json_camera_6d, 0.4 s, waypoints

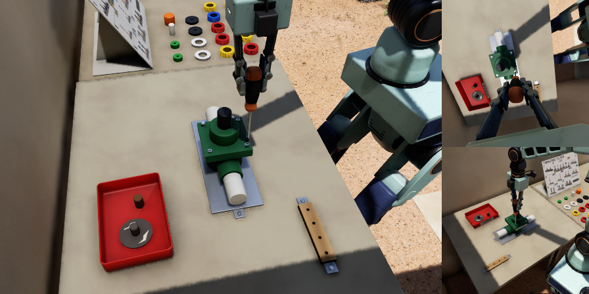R 60 -126 719, 0 67 75, 97 -19 17, 28. Base. Camera 717, 1 -67 -74
{"arm": {"position": [0.060, -0.126, 0.719], "rotation": [-0.255, -0.720, 0.645, 0.967, -0.190, 0.169], "gripper": 0.028}, "base": [0.000, 0.000, 0.000]}

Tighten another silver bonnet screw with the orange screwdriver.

{"arm": {"position": [0.061, -0.125, 0.720], "rotation": [-0.916, -0.296, 0.272, 0.402, -0.682, 0.610], "gripper": 0.000}, "base": [0.000, 0.000, 0.000]}
